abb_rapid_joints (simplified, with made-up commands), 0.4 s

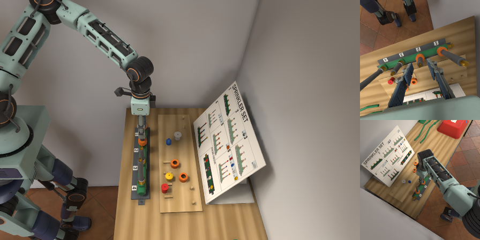R joints -69 58 -77 113 64 68 147, 459 110 151, 0 0 -100, 4 100 0, 46. Torso joints 412. Base. Camera 507 -563 912, 10 69 -72, 100 -6 8
MoveAbsJ [-68.7,58.5,-77.3,113.2,63.9,67.9,146.7], v10, fine, tool0;
g_MoveTo 45.7;
Set_torso [412.5];
Set_base [0.0,0.0,0.0];

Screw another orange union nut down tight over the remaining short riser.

MoveAbsJ [-59.7,53.5,-72.8,104.4,55.6,68.0,113.4], v150, fine, tool0;
Set_base [-0.1,-0.1,0.0];
